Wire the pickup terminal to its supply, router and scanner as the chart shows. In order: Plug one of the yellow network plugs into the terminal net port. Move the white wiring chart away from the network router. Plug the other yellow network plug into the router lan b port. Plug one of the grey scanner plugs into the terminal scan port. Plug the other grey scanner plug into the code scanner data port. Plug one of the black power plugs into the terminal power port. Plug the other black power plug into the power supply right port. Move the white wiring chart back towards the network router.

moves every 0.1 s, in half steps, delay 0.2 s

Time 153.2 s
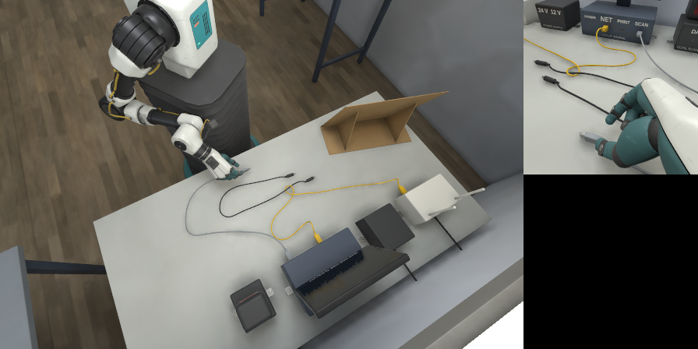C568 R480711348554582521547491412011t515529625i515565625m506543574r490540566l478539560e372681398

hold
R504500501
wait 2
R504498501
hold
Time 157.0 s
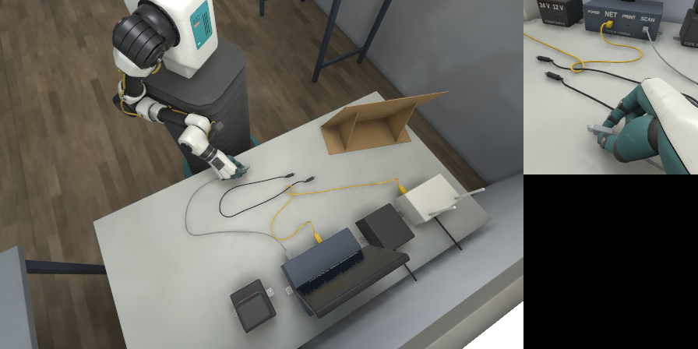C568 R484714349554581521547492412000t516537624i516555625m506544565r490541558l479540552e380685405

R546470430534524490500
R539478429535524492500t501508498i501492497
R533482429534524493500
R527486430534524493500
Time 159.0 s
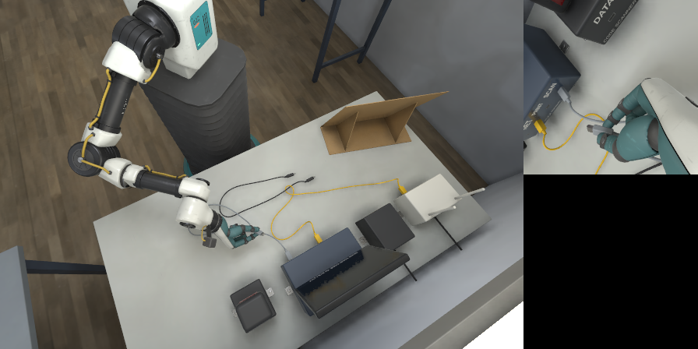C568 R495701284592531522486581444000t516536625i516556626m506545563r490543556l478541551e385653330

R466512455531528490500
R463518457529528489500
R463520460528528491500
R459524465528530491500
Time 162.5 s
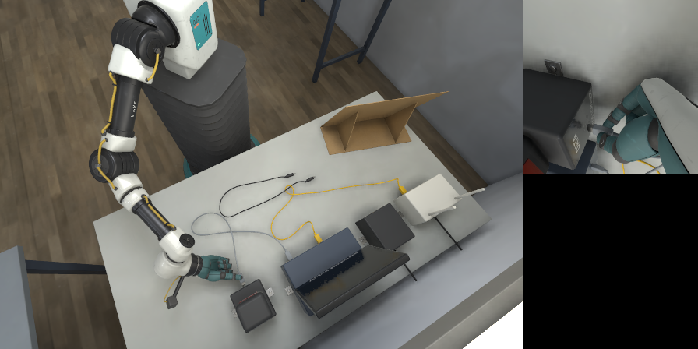C568 R484713254599508489492600499000t517536624i516555625m506545563r490543556l478541551e398660329

R503496497
R503494497t502509498i502491497
R504496498t502511497i502489496
Rt503513496i502487495l500501500
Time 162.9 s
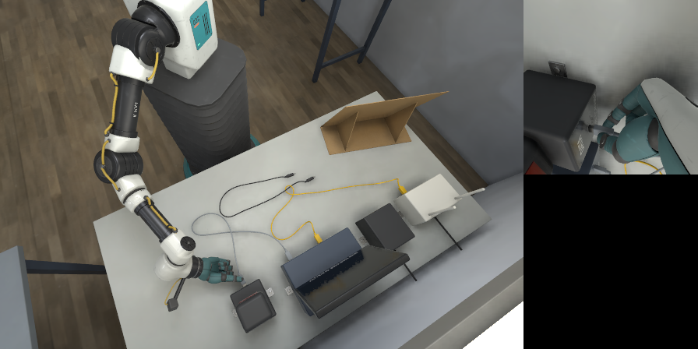C568 R484713253599508489492600499000t516536624i516556626m506545563r490543556l478541551e400660328

Rt503514495i502485494
Rt503516494i503484493
Rt503517494i503483493r500501499
R504494498t504524490i505476488
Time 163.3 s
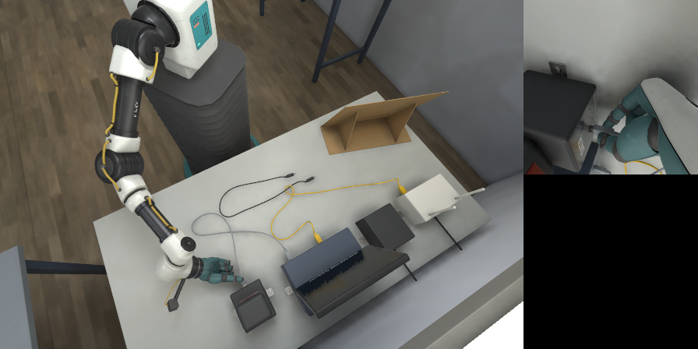C568 R484713253599508489492600499000t516537624i516555625m506545563r490543556l478542551e400661328

R507494496501500496500t505529487i506472485
R508494494503500494500i506471485
R510492493503500494500
R511492491501500496500
R512492490
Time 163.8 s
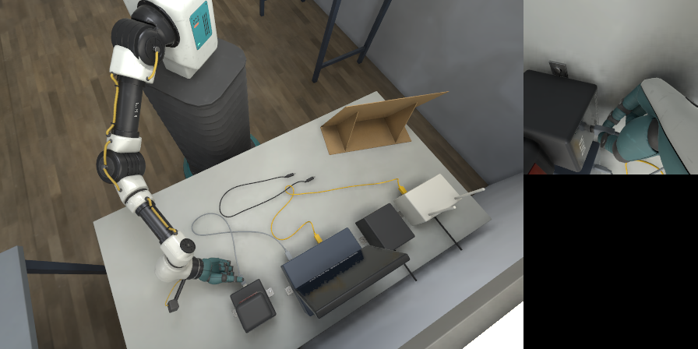C568 R485713252599506489494600500000t516537624i516555625m506545563r490543556l478542551e402661328

R512492490
R512492492
Rt508528487
hold
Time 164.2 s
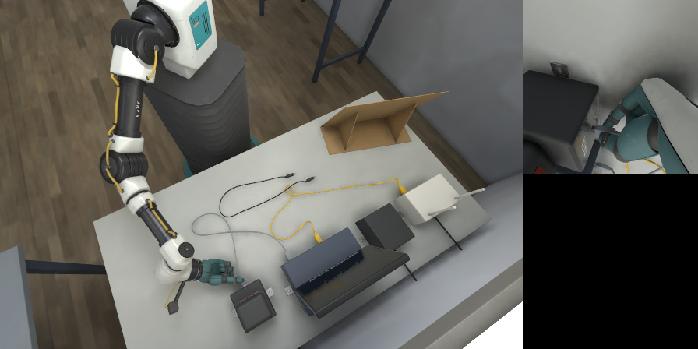C568 R485713252599505490495600501000t515538624i516556625m506545563r490543556l478542551e404661328

R511490494
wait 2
R512490492t509534481i508464477
R512488490t510536480i509462476
R514486488
R515486487t506537479
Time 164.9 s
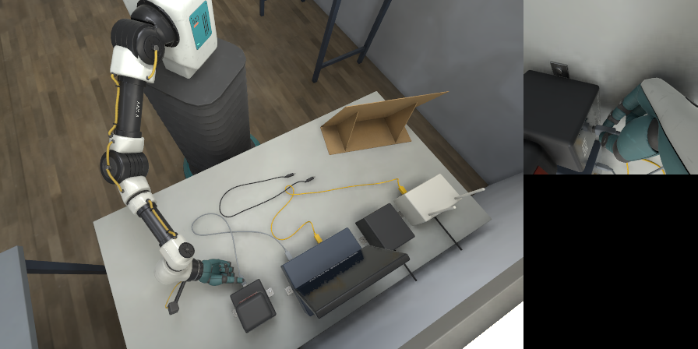C568 R485713252599505490495600501000t515539623i516556625m506545563r490543556l478542551e404661328

hold
hold
hold
hold
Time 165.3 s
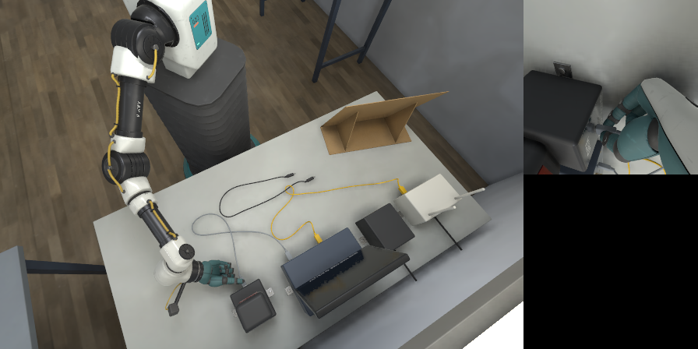C568 R486713250599505490495600501000t513540623i516557626m506545563r490543556l478542551e405661327

R512488492
R514486491
R512486490
R512486490
Rt509533481i509459474
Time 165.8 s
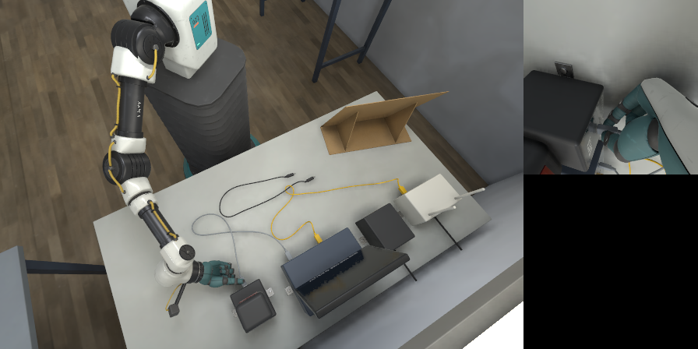C568 R486712250599505490495600501000t512541622i516558626m506545563r490543556l478542551e406661327

hold
hold
R508488500
R506488505
R503488508
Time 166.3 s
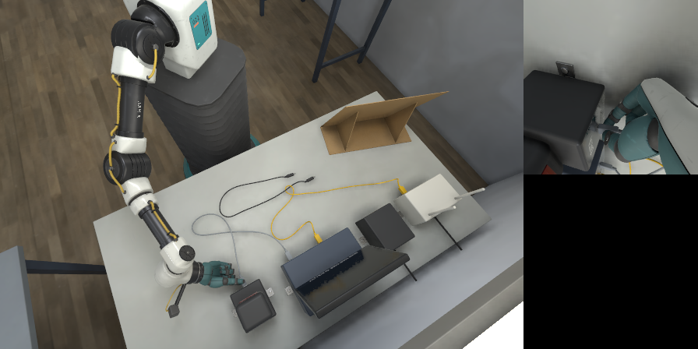C568 R486712250599505490495600501000t512542622i516558626m506545563r490543556l478542551e406661327

R502488510
hold
hold
hold
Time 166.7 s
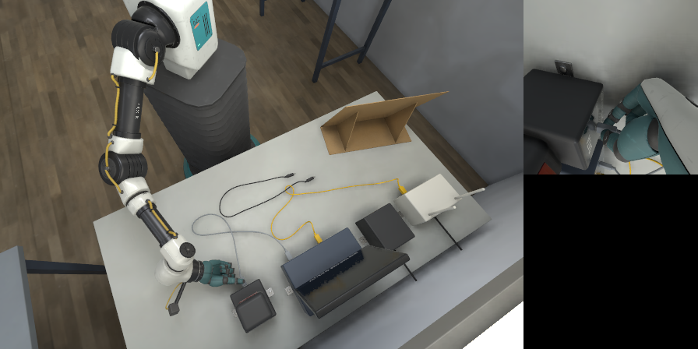C568 R486712251599505489495600501000t515541623i516558626m506545563r490543556l478542551e403661327

Rt503518492i504477490
R503488503t499500500i500499500
R503486503496500502500t500498500i500502500
R502486504495500506500t500496500i500504500
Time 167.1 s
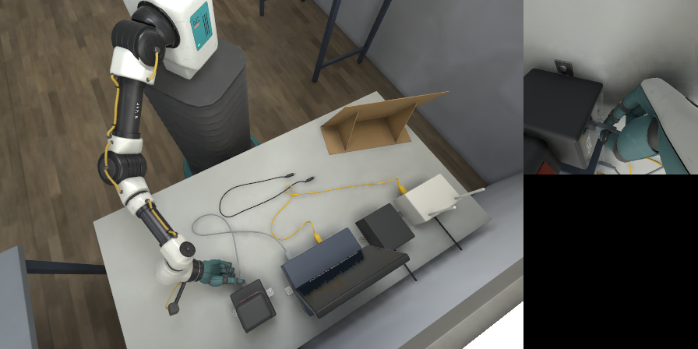C568 R486712251599505489495600501000t515540623i516559626m506545563r490543556l478542551e403661327

R500486503491500513500t501491500i500505499m500500502r500499502l500499501
R494488500489500520500t500491501m500499505r500498505l501498505
R489488498487500526500t500493501i499502498m500499504r500499504l500499503
R483486495486500530500m500499506r500497504l501498505
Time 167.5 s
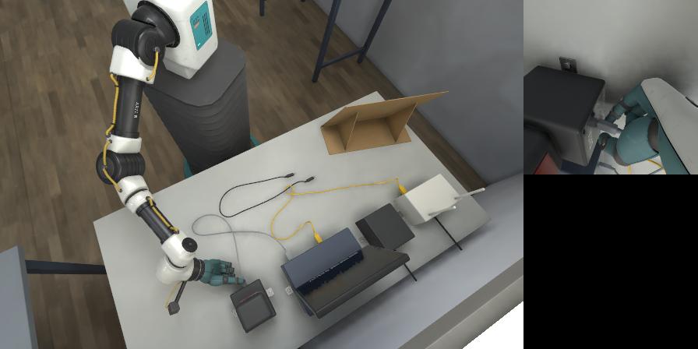C568 R486710251599511489488599495008t515533623i515567626m506544565r490542558l478541553e401660328

R479476494483500533500t500498501i499499499m500501504r500498504l500499504
R477470495481500535500i500498500m500501504
R483470501481500532500i500498501m500500502l500500502
R492472506484500526500m500500502r500500502
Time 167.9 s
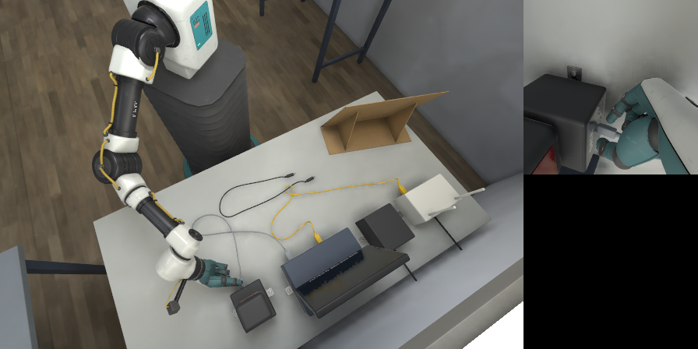C568 R482708249594531487468593485011t515529624i515567625m507544571r490540563l478539558e399658327

R498470511485500527500m500500502
R498466514484500529500r500500502
R496462516483500533500m500500502
R495462517481500535500
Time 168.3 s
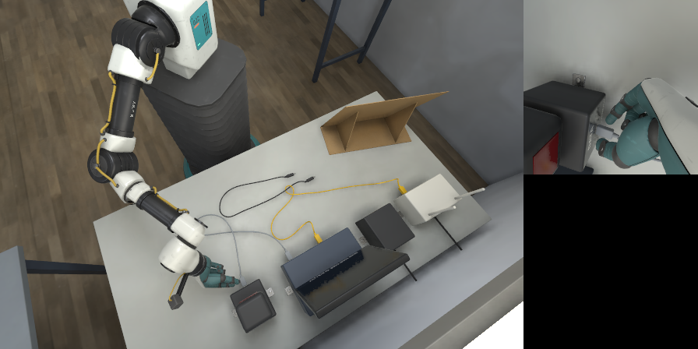C568 R480703250587546483451584476011t515529624i515565626m507544573r490540565l478539559e398658327

R496464516481500532500
R498468514484500529500
R499474510488500522500
R500480508491500516500
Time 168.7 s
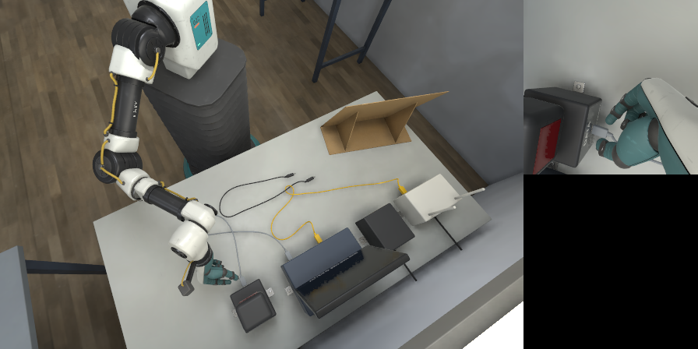C568 R479698252576561477435568467011t515529624i515565626m507544574r490540566l478539559e401661328

R500488506495500509500
hold
hold
R500496503
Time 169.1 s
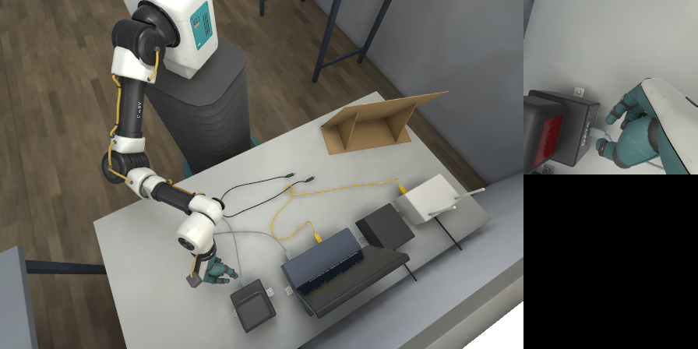C568 R479696253571566474430562464011t515529624i515565626m507544574r490540566l478539559e403663329

hold
Rt500499500i500502500
Rt500490502i499511502
Rt500476502i499526501
Rt500466499i500534498
Rt501469496i501528496
hold
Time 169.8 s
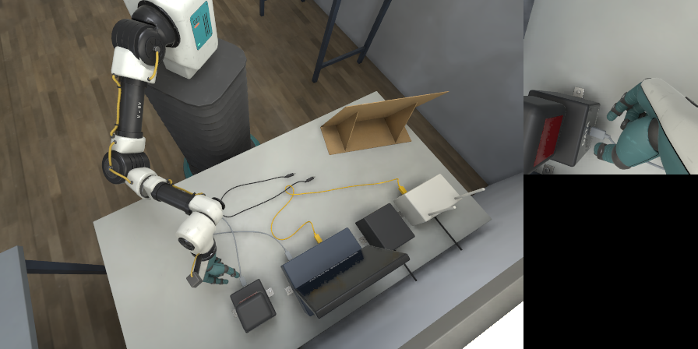C568 R479696253571566474430562464036t514513627i514584627m507544575r490540566l478539559e403663329

hold
Rt500497500
hold
hold
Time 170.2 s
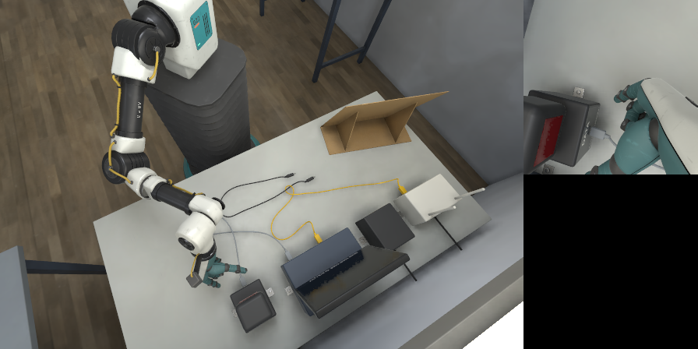C568 R479696253571566474430562464072t515488623i515605624m507544575r490540566l478539559e403663329

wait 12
R499496504499500501500t500502501i500498501
R499496518496494507500t500516501i500483499
R497498535495488514500
R498500555492480520500i500487495
R495502567490474526500i501487483
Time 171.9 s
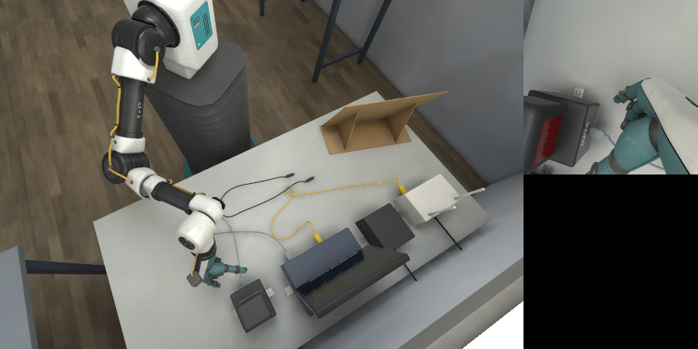C568 R478696255570567475429560462059t515495624i515594625m507544575r490540566l478539559e402664330

R496502572485470527500i501489485
R497504571485468527500t500499497i501490490
R495506567487468526500t500505494i501491498
R495508564487468526500t501511486i501495500
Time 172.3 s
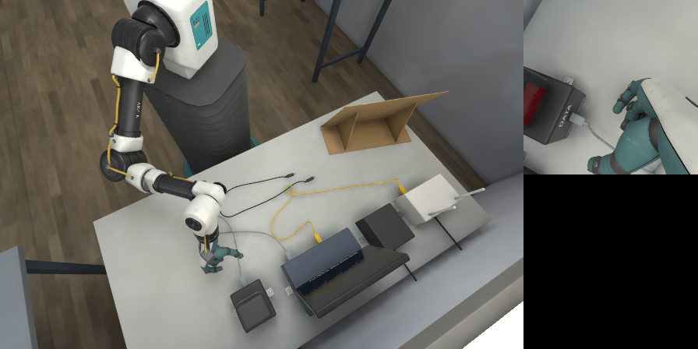C568 R477697267562576480428544446041t515504624i516577608m507544575r490540566l478539559e399667334

R494508562485468525500t501511484i501495500
R494508562485466525500t500508488i500496500
R494508560487466523500t500508495
R494510560487466523500t501508499i500498500
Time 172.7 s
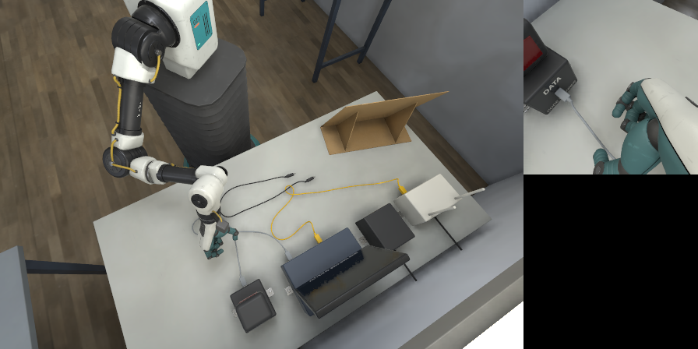C568 R476699279552584485436527428025t516516610i517569608m507544575r490540566l478539559e396673341

R491510560487466523500t501504499
R491508560485466525500
R491506557485468525500t500503500
R489508556487468523500t499500500
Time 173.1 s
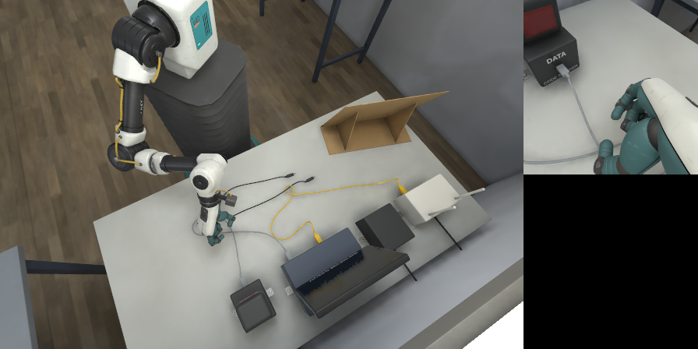C568 R473701290541590488451511414017t517524607i517567608m507544575r490540566l478539559e394679350

R492506547489474517500t500505498i501494497m500500498r500501499l501500499
R493504537492480514500t500502500i500500499m499500500r500501500l501500501
R497500521496488507500t501506498i501496498m500500499r500500499l500500499
Rt500500501i499503502m500500501r500500501l500500501
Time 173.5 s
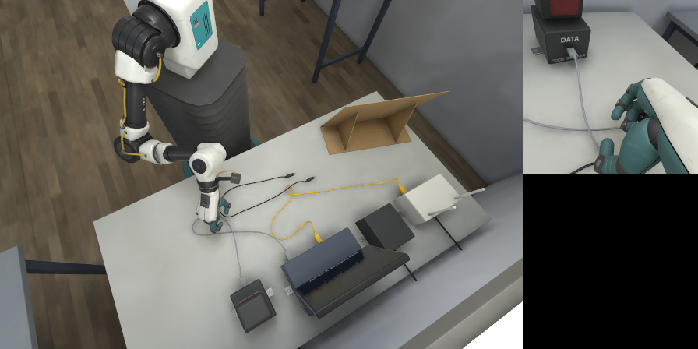C568 R471703299532594487466499406014t517525606i517565607m507544574r490540566l479539559e393684359

hold
Rt500498501i499503501
Ri500501500
hold
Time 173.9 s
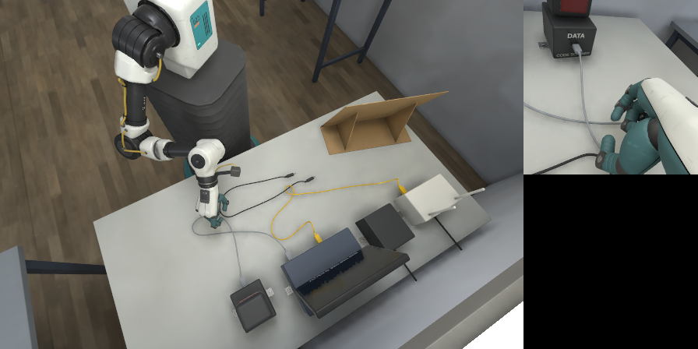C568 R470703301530595487471496404012t517528606i517566608m506544574r490540566l479539560e393685361

hold
R504498501
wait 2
R501498501
hold
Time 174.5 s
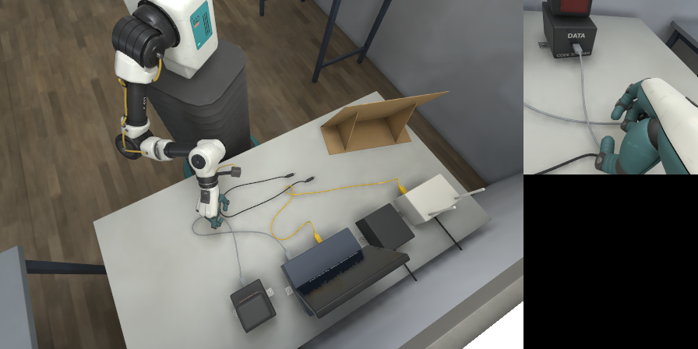C568 R470703301530595487471496404013t517527606i517567608m506544574r490540566l479539560e393685362

hold
B501501504
B503503516
R503498503499500501500 B506506533
B508510549
R507498501 B510513561
B512514569
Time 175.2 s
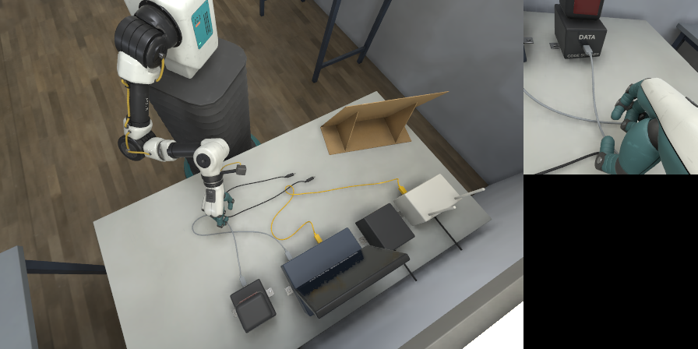C568 R480703304530595489477496403013t517527606i517567608m506544574r490540566l479539560e403686360

R503496503 B513514572
B512514570
B510513562
B508510549
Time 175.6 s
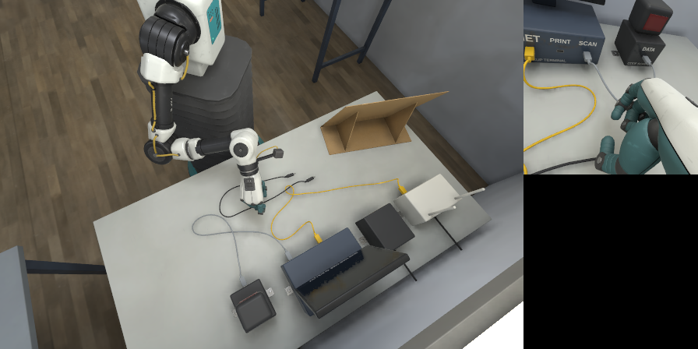C568 R513703318531595495497495400013t517527606i517567608m506544574r490540566l479539560e426686357

B505506532
B502503515
hold
hold
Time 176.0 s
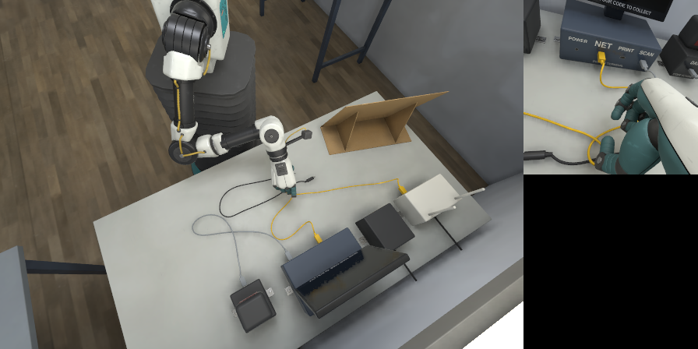C568 R532703330532595498509495401013t517527606i517567608m506544574r490540566l479539560e437686357

hold
hold
hold
R498492517499492504500
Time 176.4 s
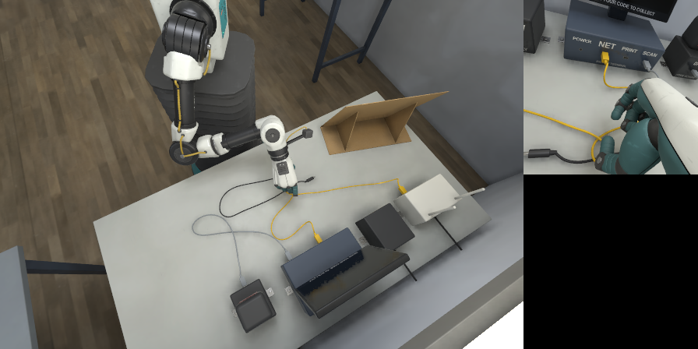C568 R531703330532595499509495401013t517527606i517567608m506544574r490540566l479539560e437686357

R491490533497484509500
R485496551498476514500
R482510560498472517500
R484536556499472518500
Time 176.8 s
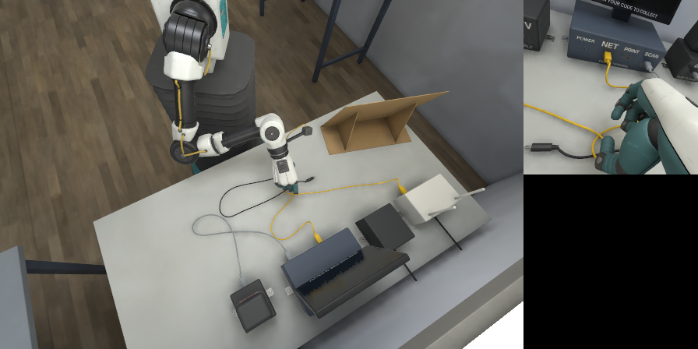C568 R530703333529596500516495401013t517527606i517567608m506544574r490540566l479539560e437688361

R486558544501478517500
R488562527502486513500
R493550516503492508500
R497528509
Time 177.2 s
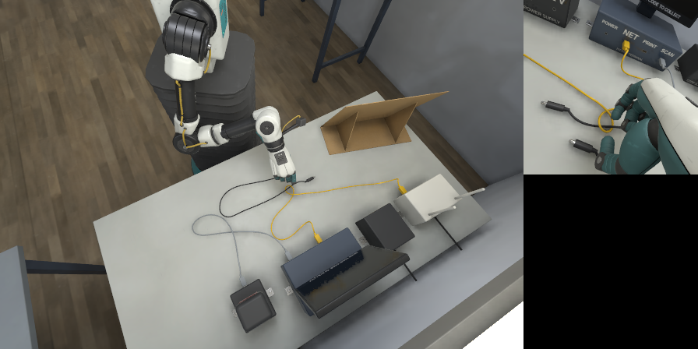C568 R526710343517598503532497405013t517527606i517567608m506544574r490540566l479539560e435692374

hold
hold
hold
R510514507500498500500
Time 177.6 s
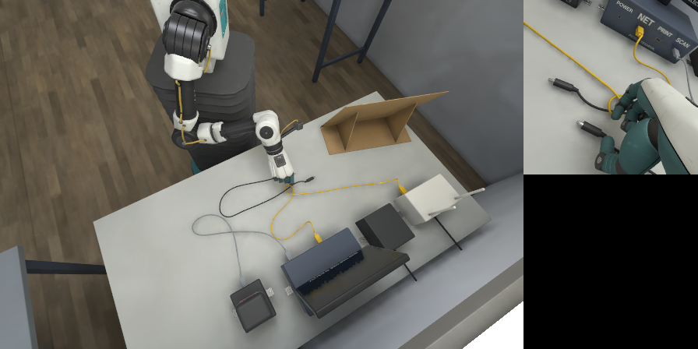C568 R526716344515599505534500406013t517527606i517567608m506544574r490540566l479539560e434693376

R517530508
R516536509501498501500
R509530505500498500500
R503522503
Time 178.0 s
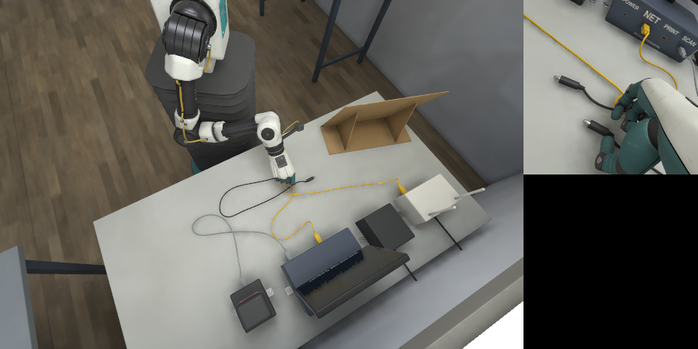C568 R527720345515599505535500406013t517527606i517567608m506544574r490540566l479539560e435694378

R500516500
R501506501
R500502503
hold
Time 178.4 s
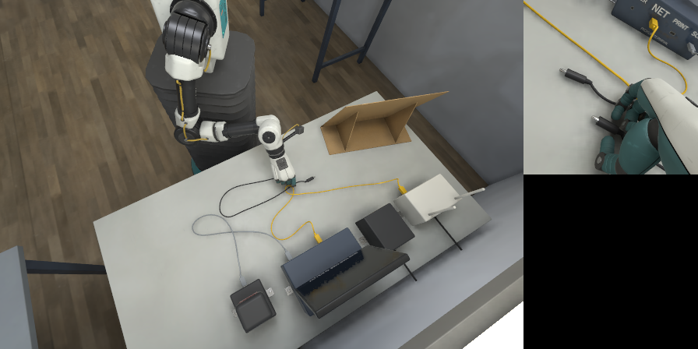C568 R528724345515599505536500407013t517527606i517566608m506544574r490540566l479539560e435694381

hold
Rt500505500i500495500
hold
hold
Ri500495500
